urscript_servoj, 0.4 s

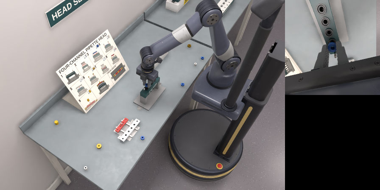R joints -47 34 87 -1 59 -44, 371 331 149, 0 -1 -100, -100 -1 0, 19. Torso joints 549. Base. Camera -124 1115 1262, 34 -51 -79, -83 -56 1
servoj([-0.8192, 0.6001, 1.5140, -0.0103, 1.0291, -0.7611])
rq_move(210)
set_torso([0.549])
set_base([0.000, 0.000, 0.0000])

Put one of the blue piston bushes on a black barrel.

servoj([-0.8205, 0.6199, 1.5188, -0.0107, 1.0044, -0.7594])
rq_move(254)
